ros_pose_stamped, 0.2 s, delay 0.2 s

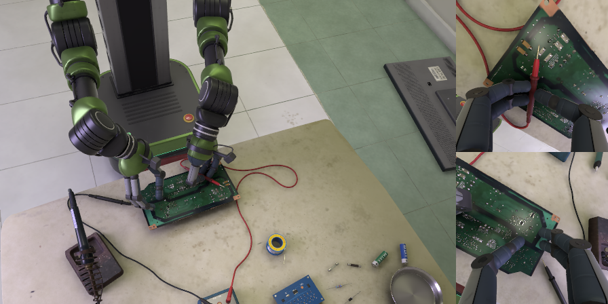R 753 -167 41, 58 13 -81, 53 -81 25, 22, tips 0 -21 146, 12 19 146, -12 19 147. L 726 -25 16, 19 -1 -98, 59 -80 12, 4, tips 0 11 128, 12 -10 130, -12 -10 130. Camera 1222 -239 971, -48 27 -84, 37 92 8
right_pose: {position: {x: 0.7529, y: -0.1673, z: 0.0415}, orientation: {x: 0.900, y: 0.307, z: 0.309, w: 0.033}}
right_gripper: {position: 0.0225}
right_thumb: {thumb_x: 0.0000, thumb_y: -0.0207, thumb_z: 0.1455}
right_index: {index_x: 0.0115, index_y: 0.0191, index_z: 0.1465}
right_middle: {middle_x: -0.0115, middle_y: 0.0187, middle_z: 0.1467}
left_pose: {position: {x: 0.7258, y: -0.0250, z: 0.0160}, orientation: {x: 0.944, y: 0.315, z: 0.086, w: 0.036}}
left_gripper: {position: 0.0045}
left_thumb: {thumb_x: 0.0000, thumb_y: 0.0115, thumb_z: 0.1285}
left_index: {index_x: 0.0115, index_y: -0.0098, index_z: 0.1302}
left_middle: {middle_x: -0.0115, middle_y: -0.0105, middle_z: 0.1301}

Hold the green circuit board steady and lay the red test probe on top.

right_pose: {position: {x: 0.7527, y: -0.1666, z: 0.0366}, orientation: {x: 0.900, y: 0.307, z: 0.307, w: 0.034}}
right_gripper: {position: 0.0289}
right_thumb: {thumb_x: 0.0000, thumb_y: -0.0275, thumb_z: 0.1475}
right_index: {index_x: 0.0115, index_y: 0.0190, index_z: 0.1470}
right_middle: {middle_x: -0.0115, middle_y: 0.0186, middle_z: 0.1468}
left_pose: {position: {x: 0.7277, y: -0.0254, z: 0.0395}, orientation: {x: 0.940, y: 0.315, z: 0.117, w: 0.061}}
left_gripper: {position: 0.0000}
left_thumb: {thumb_x: 0.0000, thumb_y: 0.0084, thumb_z: 0.1273}
left_index: {index_x: 0.0115, index_y: -0.0076, index_z: 0.1293}
left_middle: {middle_x: -0.0115, middle_y: -0.0080, middle_z: 0.1291}
